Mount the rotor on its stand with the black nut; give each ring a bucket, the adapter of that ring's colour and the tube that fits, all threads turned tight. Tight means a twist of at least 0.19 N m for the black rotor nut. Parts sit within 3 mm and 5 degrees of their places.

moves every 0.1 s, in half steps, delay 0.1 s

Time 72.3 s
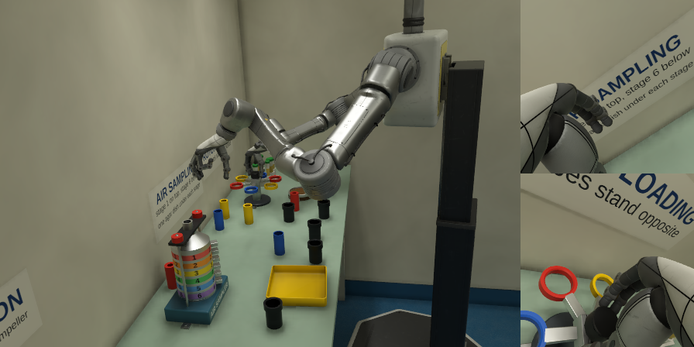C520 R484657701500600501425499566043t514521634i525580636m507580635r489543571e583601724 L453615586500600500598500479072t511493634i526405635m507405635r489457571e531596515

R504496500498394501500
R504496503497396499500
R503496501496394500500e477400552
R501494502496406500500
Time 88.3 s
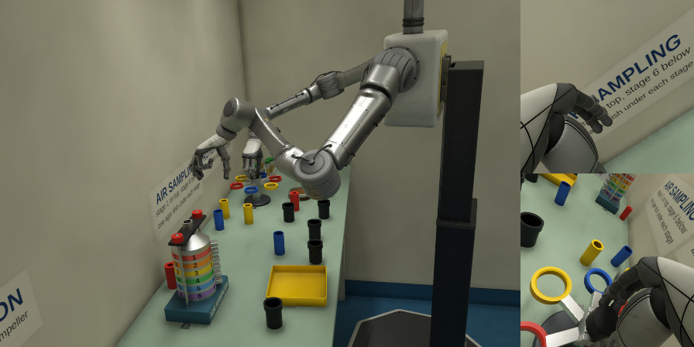C520 R483658701499600501461500408043t514521634i526580635m507581635r489543571e573575736 L453615586500600500598500479072t511493634i526405635m507405635r489457571e531596515

R503496494498448497500
hold
R507496501502496499500
hold
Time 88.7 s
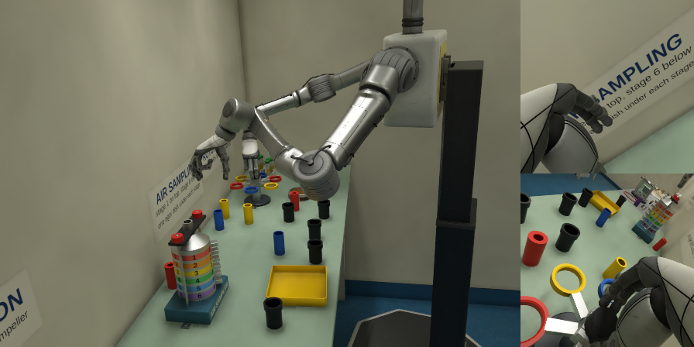C520 R483658701500600500492500400043t514521634i526580635m507581635r489543571e563575721 L453616586500600500598500479072t511493634i526405635m507405635r489457571e531596515

hold
hold
hold
R503496498t501504500i500496500m500496500
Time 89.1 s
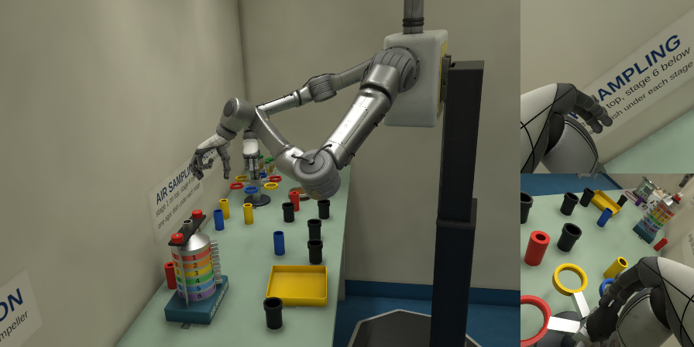C520 R483658701500600500492500400043t514521634i526580635m507581635r489543571e563575721 L453615586500600500598500479072t511493634i526405635m507405635r489457571e531596515

Rt501507500i500493500m500493500
Rt502510500i500493500m500490500
Rt501504500i500499500m500495500
Rt500507499i499496499m499497499
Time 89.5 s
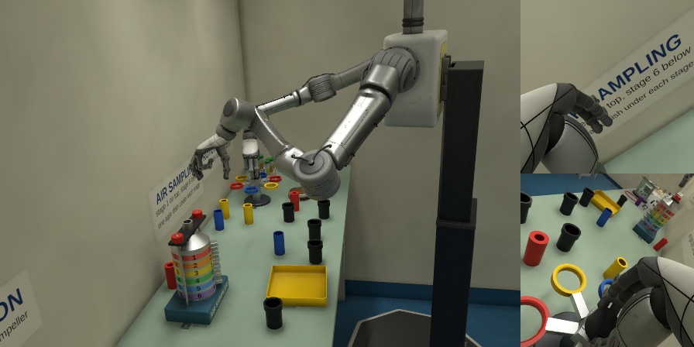C520 R483658701500600500492500400034t514526635i526576636m507575636r489543571e563575721 L453615586500600500598500479072t511493634i526405635m507405635r489457571e531596515

Rt502520494i498489497m499490496r500500497
Rt503533488i498482495m499484493
Rt503534486i498481494m499482492r500500497
R505498502500524500500t503535487i498479494m499481493r500500497
R505498502500560500500t503534487r500500497
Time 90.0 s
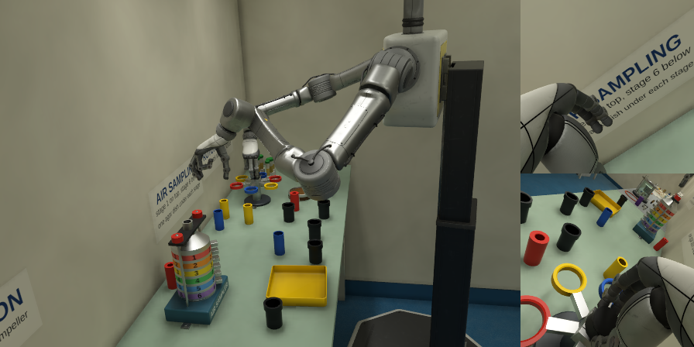C520 R483658701500600500492500400031t515528634i526575635m506575635r489544568e563575721 L453616586500600500598500479072t511493634i526405635m507405635r489457571e531596515

R505496502501582502500t503534487r500500497e567498591
R506498503499586503500t503535487r500501497
R505498502499580503500t503534487m500483493r500501497
R507498501498576501500t503533488i496481494m500484493r500501497e540502539
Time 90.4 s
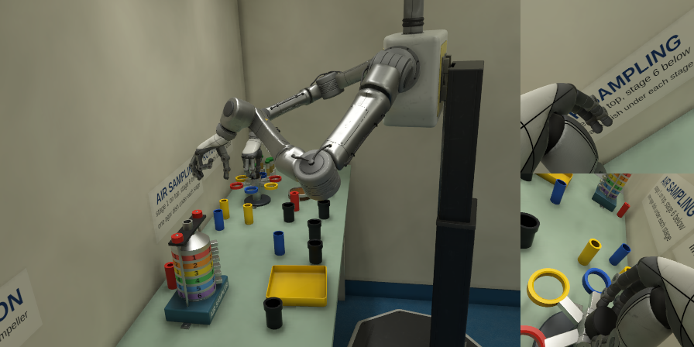C520 R483658701501600501446501416030t515528634i528574635m506573635r489544564e575574737 L453615586500600500598500479072t511493634i526405635m507405635r489457571e531596515

R506498499498576501500t502531489m501484494e547538522
R506498499499578503500t502530489i496482495m501485494r500501498
R505498497499584503500t502530489
R505498497499598503500t502530490r500502499
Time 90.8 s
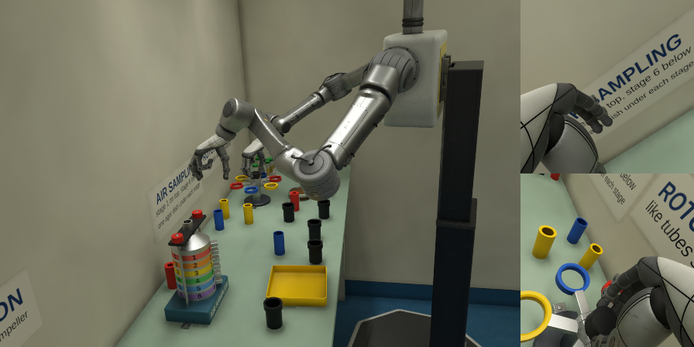C520 R483658701501600500410501456030t515528634i527574635m507574635r489545561e584580743 L453616586500600500598500479072t511493634i526405635m507405635r489457571e531596515

R505498497501610502500t502529490
R503498498501616502500t502529490m499485494
R503498498501614502500t502529490i496482495e475564406
R503498498501604502500t502529490m500486495
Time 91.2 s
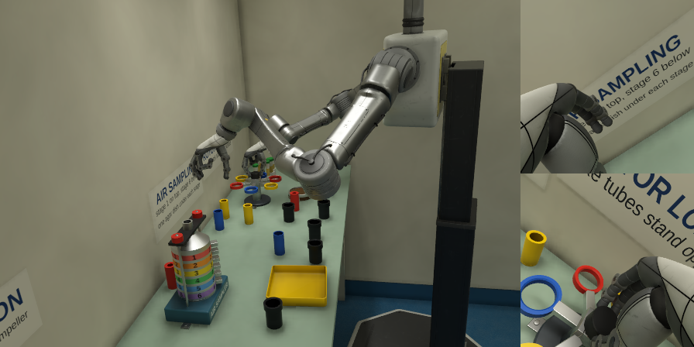C520 R483658701500600499404501528030t515528634i527574636m507574635r489547560e589599732 L453615586500600500598500479072t511493634i526405635m507405635r489457571e531596515

R503498498503586501500t502529490
R504498500503562501500t502529490
R503496501503542501500t502529490
R503496501502532499500t502529490i497483495e472494467
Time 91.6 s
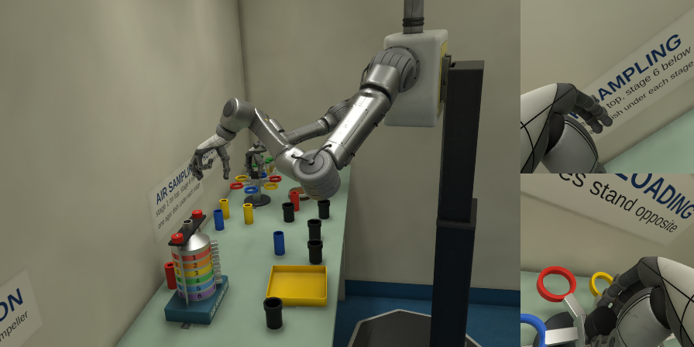C520 R484658701499600499438500578030t515528634i526574636m507574635r489547560e583606716 L453616586500600500598500479072t511493634i526405635m507405635r489457571e530596515

R503496501502528499500t502529490e471486477
R502498499500522500500t502528491m499487495
R502498499500516500500t502528491i497484495
R502496499500512500500t502528491
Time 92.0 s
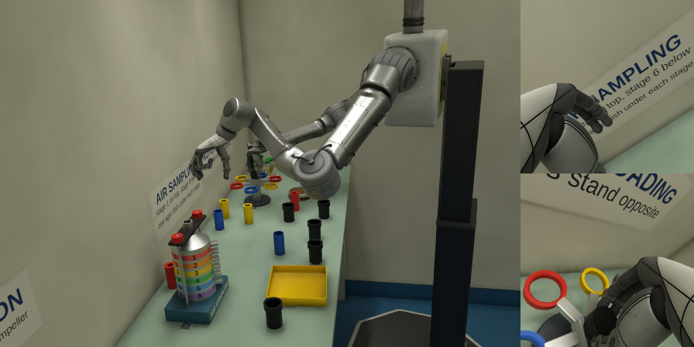C520 R484658701499600500454500589030t515528634i526574635m508573635r489547560e579605712 L453615586500600500598500479072t511493634i526405635m507405635r489457571e531596515

R500496500500512500500t502528491
R500498500500512500500t502528491
R502496499500512500500t502528490
R502496499501520502500t502529490
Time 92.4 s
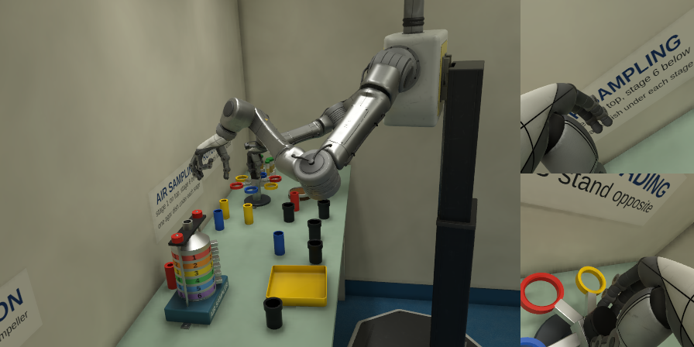C520 R484658701500600500461500592030t515527634i526574635m507573635r489547560e578605709 L453615586500600500598500479072t511493634i526405635m507405635r489457571e531596515

R500498500501526502500t502529490
R500498500500530500500t502530489i497483495
R500496500500530500500t502531489m499488495
R500498500500524500500t502531489
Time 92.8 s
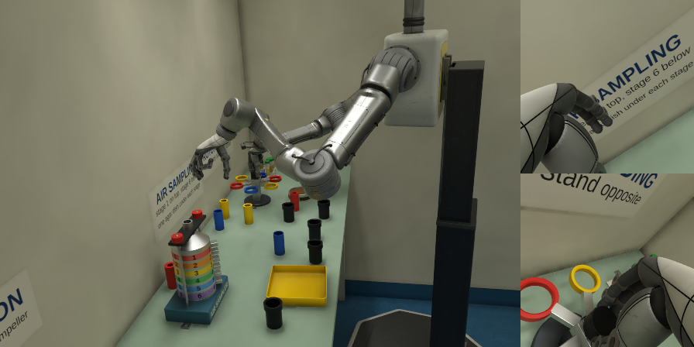C520 R484658701500600500475500597029t515528634i526574635m507572635r489547560e575605705 L453615586500600500598500479072t511493634i526405635m507405635r489457571e531596515

R500496500501516502500t502531489
R500496500501512502500t502530490
R498498501500512500500t502530489
R498496501500514500500t502530489m499489496
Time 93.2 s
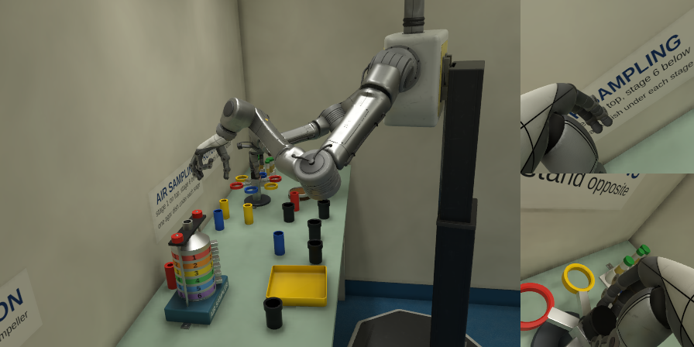C520 R484658701499600500487500599028t515528634i527573635m507571634r489547560e574605701 L453615586500600500598500479072t511493634i526405635m507405635r489457571e530596515

R498496501500514500500t502530490m499490497e481486487
R501500502500496500500t502529490
Rt502529490
Rt502529490
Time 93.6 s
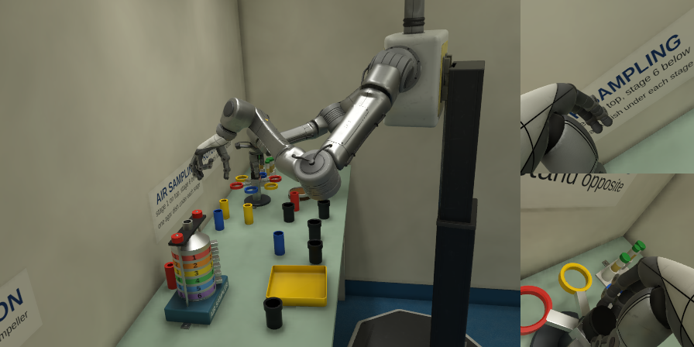C520 R484658701500600500490500599028t515528634i527573635m507571634r489547560e573604701 L453616586500600500598500479072t511493634i526405635m507405635r489457571e530596515

Rt502530489
Rt502530490
R501498502500506500500t501528491i497485496m500492497
R501498502500514500500t501527491
R501500502500520500500t501526492
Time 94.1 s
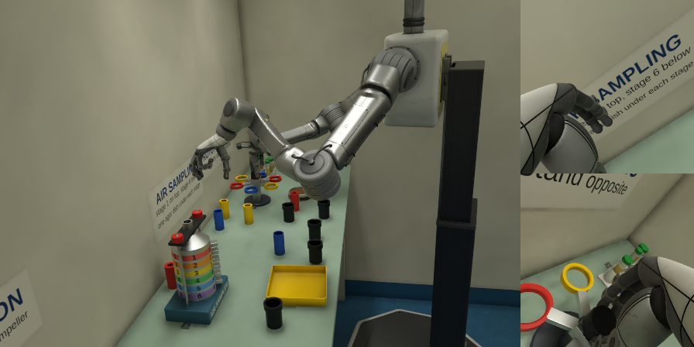C520 R484658701500600500489500599028t515528634i527573635m506571634r489547560e573604701 L453615586500600500598500479072t511493634i526405635m507405635r489457571e530596515

R501500502500524500500t501526492i497486496m500493497
R501498502500522500500t501525492
R500498500501518502500t501525492m500494498
R498500501501512502500t501525492
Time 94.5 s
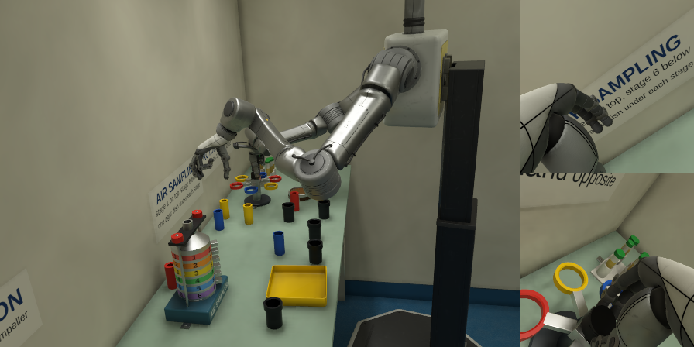C520 R485658701500600500501500600028t515527634i527573635m507571634r489547560e570603697 L453615586500600500598500479072t511493634i526405635m507405635r489457571e530596515

R498498501500512500500t501527491i496485495m500493497
R503498501500498500500t501527491
Rt501527491
Rt501526492
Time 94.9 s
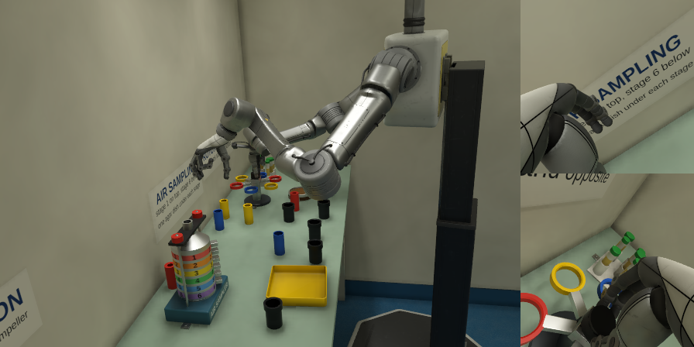C520 R485658701500600501504499600029t515528634i527574635m508571634r489547560e570603696 L453615586500600500598500479072t511493634i526405635m507405635r489457571e530596515

Rt501526492m499493498
Rt501526492
Rt500515496i498491498m500496499
Rt500501500i500499500m500499500
R501494502t500499500i500501500m501500500
R503492501m500501500
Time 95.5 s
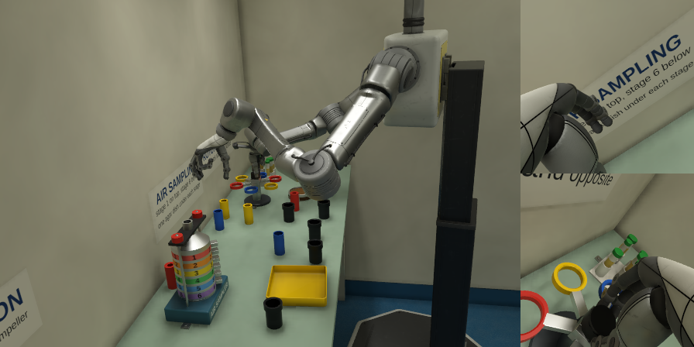C520 R485658701500600501502499600030t515527634i527574635m507571635r489547560e570603697 L453615586500600500598500479072t511493634i526405635m507405635r489457571e530596515

R504486500t500500499i500501500
R507472501i500501500m500501500
R523466501500496500500t499497500i500504500m500505500
R555476504500484500500t499493500i499508500m500509500r500498505
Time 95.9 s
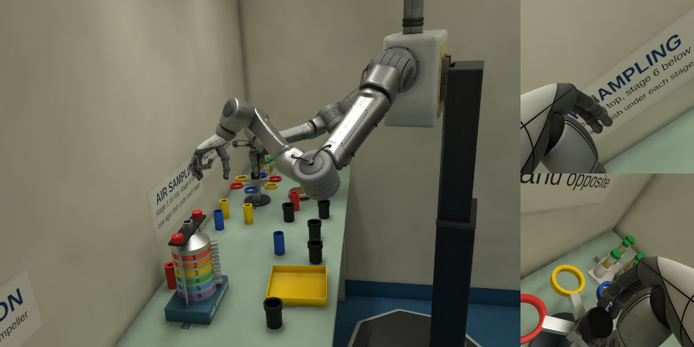C520 R485655701500600501503499600034t514525634i527576636m508573635r489547560e570603697 L453616586500600500598500479072t511493634i526405635m507405635r489457571e530596515

R583494504500472500500t498490500i499510500m500512500r500497507
R594504504499466498500t498490500i499511500m499512500r500497507e586546571
R596512503499462498500t498490500i499511500m499511500r500499506e588536570
R596516503499462498500t498491500i500509500m499510500e591530568
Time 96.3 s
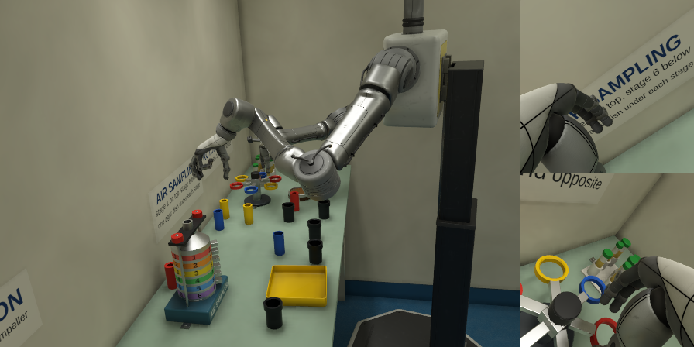C520 R498652701499600501487499599054t513516634i526587636m507585635r489544567e584611709 L453615586500600500598500479072t511493634i526405635m507405635r489457571e530596515

R595518502499462498500i500505500r500500503e594524564
R595518502499460498500e593516563
R596518503499460498500e594506562
R596516503499462498500e595498559
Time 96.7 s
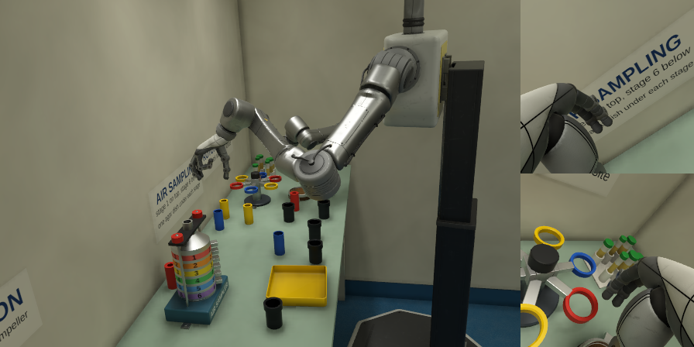C520 R517656701499600501460499592072t511507634i526595636m506595635r489544571e604616723 L453616586500600500598500479072t511493634i526405635m507405635r489457571e530596515

R594516504499462498500e594492557
R594518504499462498500e594484557
R593518503499462498500e594478557
R593518503499462498500e594470553
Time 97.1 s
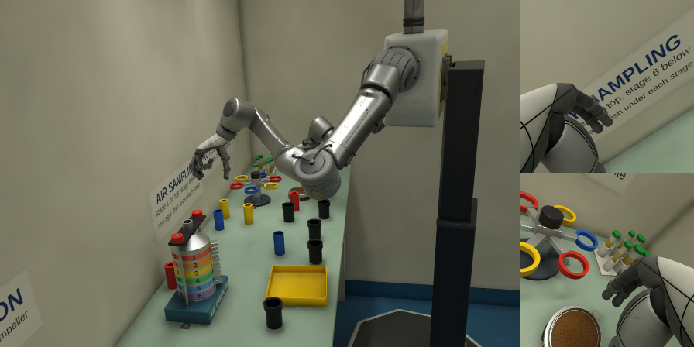C520 R536659702500600501437499577072t511507634i526595636m506595635r489544571e624615735 L453616586500600500598500479072t511493634i526405635m507405635r489457571e530596515

R591520502499462498500e592464549
R586522502497466499500e585462541
R571524504497474499500e570468531
R548524503e546482516
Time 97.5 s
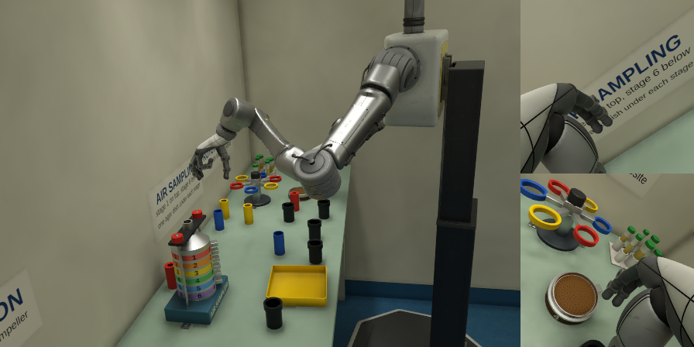C520 R554663702500600501418500558072t511507634i526595636m506595635r489544571e643608745 L453615586500600500598500479072t511493634i526405635m507405635r489457571e530596515

R526520501500494500500
R512510500500498500500
hold
hold
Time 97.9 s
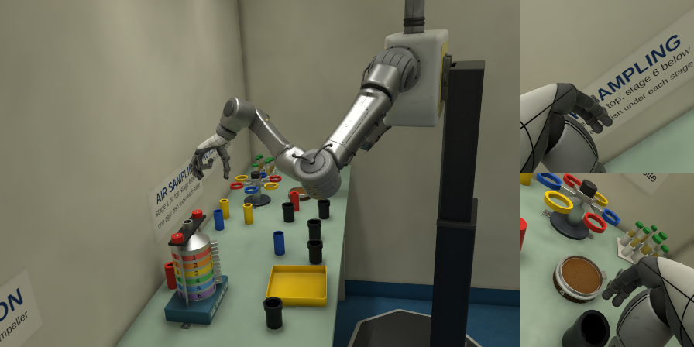C520 R561667703500600500415500552072t511507634i526595636m506595635r489544571e650606747 L453615586500600500598500479072t511493634i526405635m507405635r489457571e530596515

hold
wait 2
R500500500
hold
R501500502
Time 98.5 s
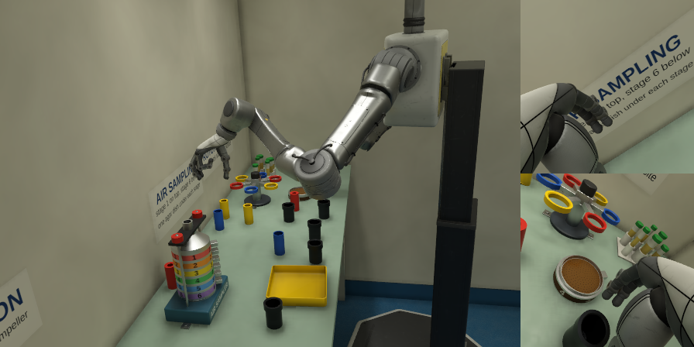C520 R561667703500600500415500552072t511507634i526595636m506595635r489544571e650606747 L453615586500600500598500479072t511493634i526405635m507405635r489457571e530596515

hold
hold
R503512498t500503500i500499500m500499500
R504526495t501506500i500496500m500495500
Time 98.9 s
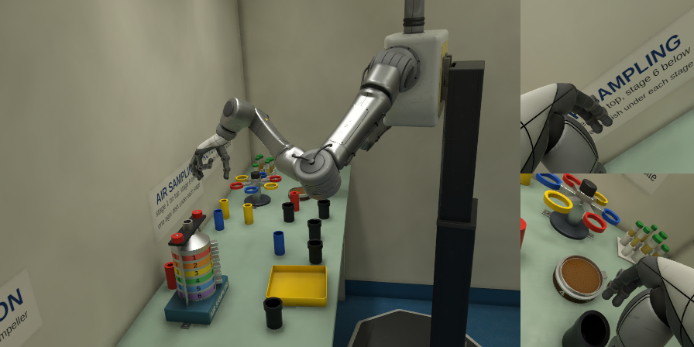C520 R561667703500600500415500552072t511507634i526595636m506595635r489544571e650606747 L453615586500600500598500479072t511493634i526405635m507405635r489457571e530596515

R505528497t501509500i500492500m500492500
R503520498t502511500i500490500m500490500
R502512499t502511500i500489499m500489500
Rt501509500i500489499m500489500
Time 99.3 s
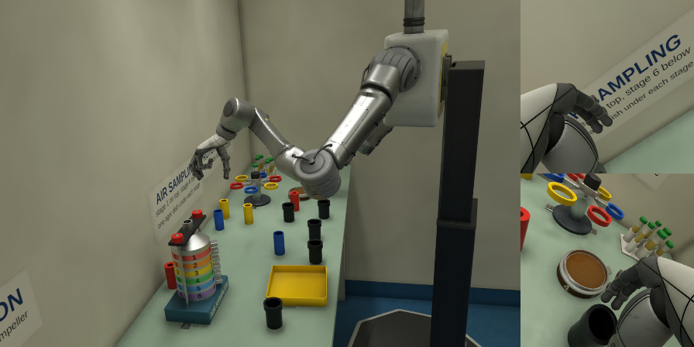C520 R561672702500600500415500552056t513516634i526588636m506587635r489544571e651608745 L453615586500600500598500479072t511493634i526405635m507405635r489457571e530596515

Rt500501500i500499500m500499500
R503498501t500506499i499498500m500500499r500500498
Rt501514497i499496499m500497498r500500497
R503496501t501516497i499492499m500493498r500500497
